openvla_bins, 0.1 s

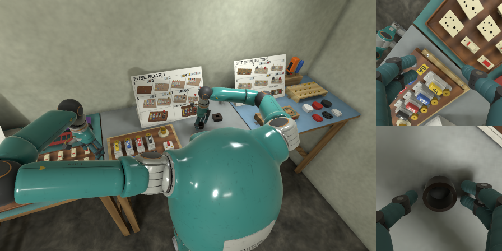R 75 -7 1167, -5 69 73, 56 -58 59, 59, tips 0 -39 145, 12 38 146, -12 37 146. L -406 108 810, -7 69 73, -88 -39 28, 61, tips 0 40 145, 12 -39 146, -12 -38 146. Base. Camera 856, 6 -69 -72

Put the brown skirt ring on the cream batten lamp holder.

128 128 128 128 128 128 117 128 130 128 128 126 128 128 126 128 128 128 128 128 128 128 126 128 128 128 128 128 128 128 128 128 128 128 128
